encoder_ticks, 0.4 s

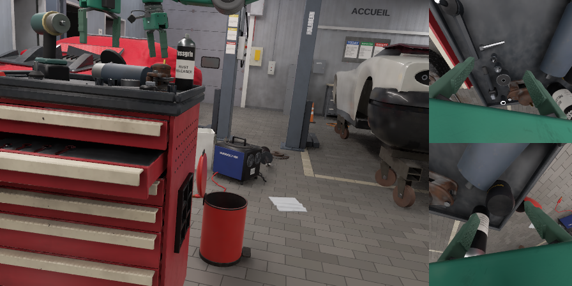R joints -48 55 16 17 136 120 119, 436 223 1091, -7 -16 -98, 93 -38 0, 94. L joints 30 -10 64 54 127 139 97, 428 483 1109, 0 0 -100, 0 -100 0, 104. Torso joints 510. Base. Camera -434 1142 1065, 53 -82 -22, -83 -56 9
1505,2675,2225,2241,3593,3410,3403,94,2389,1936,2772,2668,3492,3628,3151,104,510,0,0,2048

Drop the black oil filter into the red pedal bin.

1506,2704,2133,2253,3634,3335,3447,94,2389,1936,2772,2668,3492,3628,3151,104,510,0,0,2048
